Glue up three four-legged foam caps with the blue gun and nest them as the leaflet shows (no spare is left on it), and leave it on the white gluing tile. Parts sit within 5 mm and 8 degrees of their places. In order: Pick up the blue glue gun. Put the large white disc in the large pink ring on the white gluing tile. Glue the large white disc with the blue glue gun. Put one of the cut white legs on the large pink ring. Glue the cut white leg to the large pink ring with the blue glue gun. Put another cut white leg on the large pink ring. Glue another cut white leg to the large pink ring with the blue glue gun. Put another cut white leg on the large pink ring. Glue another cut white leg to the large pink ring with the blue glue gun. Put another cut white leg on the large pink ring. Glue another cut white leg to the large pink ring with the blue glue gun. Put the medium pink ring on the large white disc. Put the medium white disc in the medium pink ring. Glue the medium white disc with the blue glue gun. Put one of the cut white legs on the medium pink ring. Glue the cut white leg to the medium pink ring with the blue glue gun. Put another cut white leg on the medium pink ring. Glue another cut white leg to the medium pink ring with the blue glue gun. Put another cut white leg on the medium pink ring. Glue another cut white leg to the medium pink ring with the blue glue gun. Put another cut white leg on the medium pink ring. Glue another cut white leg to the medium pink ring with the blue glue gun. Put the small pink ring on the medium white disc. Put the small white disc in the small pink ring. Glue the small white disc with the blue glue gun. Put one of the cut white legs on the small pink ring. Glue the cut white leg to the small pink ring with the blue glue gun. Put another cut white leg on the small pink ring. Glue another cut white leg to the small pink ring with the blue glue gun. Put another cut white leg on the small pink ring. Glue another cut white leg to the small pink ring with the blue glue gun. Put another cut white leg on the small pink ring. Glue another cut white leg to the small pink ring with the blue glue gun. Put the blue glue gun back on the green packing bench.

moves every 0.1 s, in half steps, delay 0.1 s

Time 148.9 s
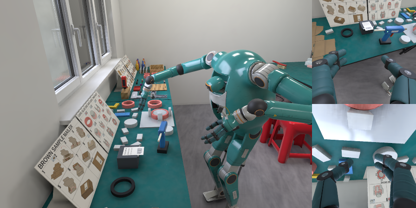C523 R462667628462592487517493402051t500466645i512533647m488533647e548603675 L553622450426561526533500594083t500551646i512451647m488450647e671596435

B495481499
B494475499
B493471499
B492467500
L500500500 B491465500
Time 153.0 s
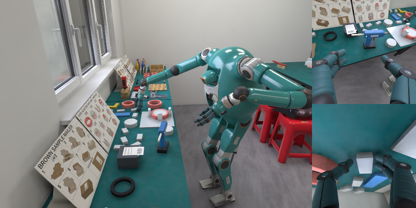C523 R452686668469594485542500409050t500466645i512533646m488533647e539610696 L553621489426561526534500594083t500551646i512451647m488450647e670595473

hold
Ri500496501
Rt500505500i500496501m500495500
Rt500505500
Rt500505500i500496500m500496500
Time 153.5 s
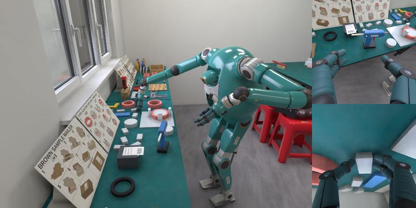C523 R452686667469594485542499409042t500471645i512531646m488528646e539611696 L553622489426562527534500594083t500551646i512451647m488450647e670596473

Rt500505500i500495500m500496500
Rt500499500m500500501
Rt500499500
hold
Rm500500499
Rt500503499i500499500m500497499
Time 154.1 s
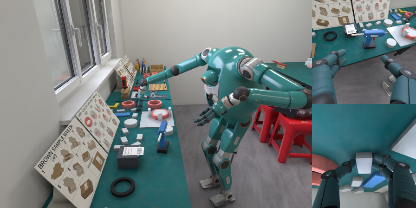C523 R452686667469594485542499409038t500474646i512531646m488526647e539611696 L553622489426561527534500594083t500551646i512451647m488450647e670596473

Rt500506498i500496499m500494498
Rt500510497i500493499m500492498
Ri500492499m500492498
Rt500507498m500491498
hold
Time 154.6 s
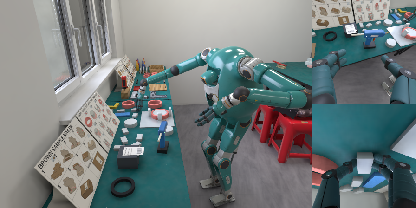C523 R452686667469594485542499409034t500477644i512530646m488525647e539611696 L553622489426562526534500594083t500551646i512451647m488450647e670596473

Rm500490498
hold
R499492504 L493510509500498502500
R501468506 L481530521501496506500
R507444493498504500500t500506499i500498500 L469552534504494515500
R520432475492510499500t500505499i500500501m500492498 L457572546505492521500
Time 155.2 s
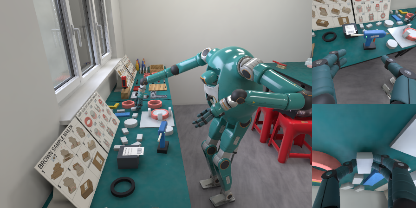C523 R452682668469594486541500409032t500477645i512527646m488525647e539609698 L549626491423559525532501595083t500551646i512451647m488450647e669597473

R531436456482520495500 L447586557506488525500e478614541
R538448447471530492500i500499500 L440592562508488527500e472642569
R544462438463538488500t500507498i500498499 L436594563508488527500
R549466428456546485500t500508498i500497499m500491497 L432592565506490525500
R557470419450550480500m500490497 L430586560507490521500
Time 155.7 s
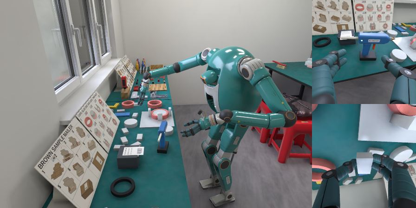C523 R462667654469591473516476404032t500476645i512527646m488524647e544606706 L534649507410538520522501597083t500551646i512451647m488450647e663627487

R562468412447552474500t500509498i500497500e526522516 L431576552505492519500
R563470404446554470500e525528510 L439558541502496512500
R563474404445552465500 L452538525501498506500
R565478403443550461500 L468522513
R563478402446548458500
